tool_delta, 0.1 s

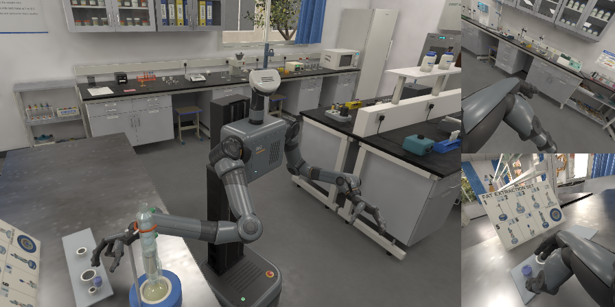R -413 797 677, -24 67 -70, -94 1 34, 51, tips 17 13 124, 27 81 125, 6 80 124, -13 40 67. L 572 768 867, -31 51 -80, -93 1 37, 96, tips 17 13 122, 29 -106 123, 6 -107 125, -18 -107 121. Base. Camera 887, 1 46 89, 100 -3 0

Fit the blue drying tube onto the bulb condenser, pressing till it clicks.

R500501501500500500501t500500500i500500500m500499500r500500500 L500500500 B500500500
